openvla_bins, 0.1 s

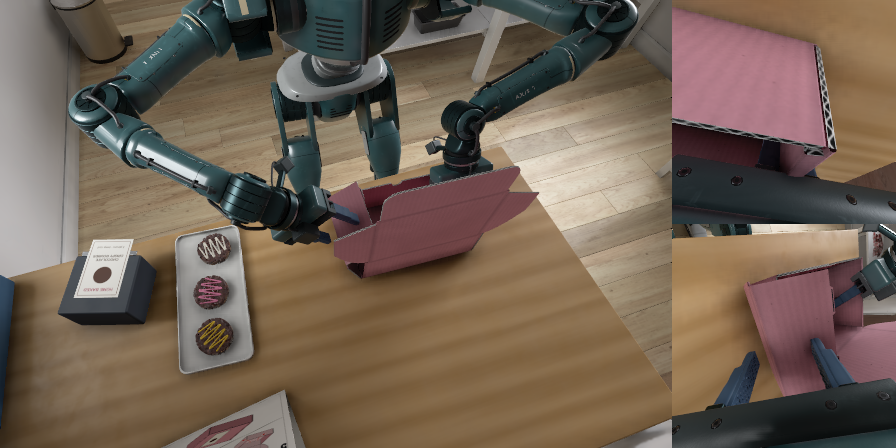R 4 8 724, 66 22 72, 71 -50 -50, 62. L 257 -13 813, 14 83 54, 97 -23 11, 9. Base. Camera 724, -1 -50 -87

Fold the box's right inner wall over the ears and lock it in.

135 127 129 126 121 132 152 128 128 128 128 128 128 0 128 128 128
